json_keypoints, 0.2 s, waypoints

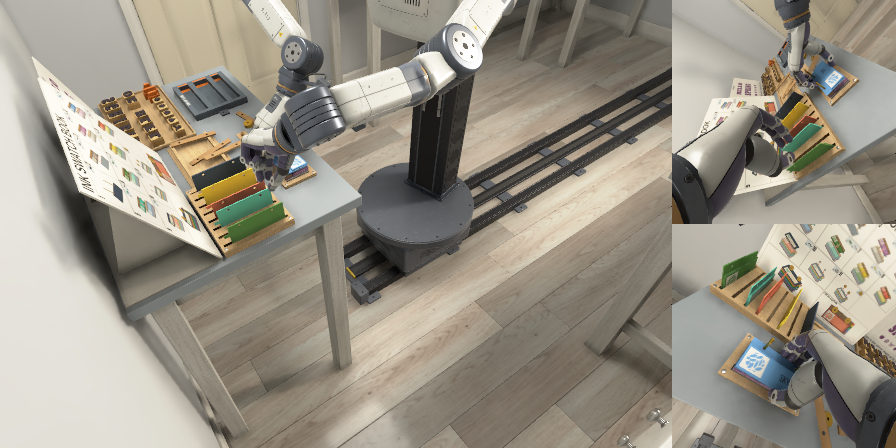R 583 14 833, -1 7 -100, 98 -20 -2, 55, tips 14 13 125, 21 82 125, 4 82 125, -13 81 122, -28 79 109. L 731 169 937, 28 -17 -94, 23 97 -11, 13, tips 15 -33 124, 23 -61 125, 6 -61 125, -10 -40 66, -22 -39 60. Base. Camera 1072 717 1467, -46 -51 -72, -69 72 -6
{"right": {"points": [583.7, 5.4, 952.3, 546.2, 21.1, 833.4, 619.2, 6.3, 831.8], "thumb": [14.4, 12.7, 124.6], "index": [21.0, 82.3, 125.3], "middle": [4.0, 82.1, 125.1], "ring": [-12.6, 81.0, 121.6], "little": [-27.8, 79.2, 109.0]}, "left": {"points": [697.5, 189.2, 1050.8, 735.0, 184.7, 935.7, 727.2, 152.7, 939.2], "thumb": [14.9, -32.7, 123.9], "index": [23.3, -60.7, 125.3], "middle": [5.8, -60.9, 125.1], "ring": [-9.9, -40.0, 65.9], "little": [-21.6, -38.7, 60.1]}, "base": [0.0, 0.0, 0.000]}

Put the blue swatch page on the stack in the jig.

{"right": {"points": [583.5, 5.5, 952.8, 546.1, 21.2, 833.9, 618.9, 6.5, 832.3], "thumb": [14.9, 11.5, 124.6], "index": [21.0, 82.9, 125.3], "middle": [3.9, 82.6, 125.1], "ring": [-12.6, 81.6, 121.6], "little": [-27.8, 80.2, 109.0]}, "left": {"points": [697.3, 189.2, 1050.8, 734.9, 184.5, 935.7, 727.2, 152.4, 939.2], "thumb": [14.9, -32.4, 123.9], "ring": [-9.9, -40.4, 65.8], "little": [-21.2, -39.2, 59.6]}, "base": [0.1, 0.0, 0.000]}
